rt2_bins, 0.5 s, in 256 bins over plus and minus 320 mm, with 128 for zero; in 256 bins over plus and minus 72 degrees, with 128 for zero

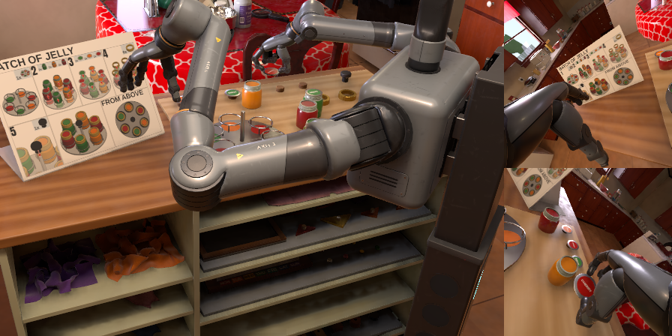R 605 -406 115, 2 -2 -100, 99 17 1, 26, tips 17 17 107, 27 76 109, 6 44 67, -13 41 60. L 578 184 287, 0 0 -100, -100 0 0, 96, tips 17 13 122, 29 -106 123, 6 -107 125, -18 -107 121. Base. Camera -218 1118 870, 42 -73 -54, -85 -52 4

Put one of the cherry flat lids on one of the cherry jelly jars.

0 80 150 137 128 129 177 224 128 128 128 128 128 128 128 128 128 128 128 128 128 128 128 128 128 128 0 128 128 128 128 128 128 128 128 128 128 128 128 128 128 128
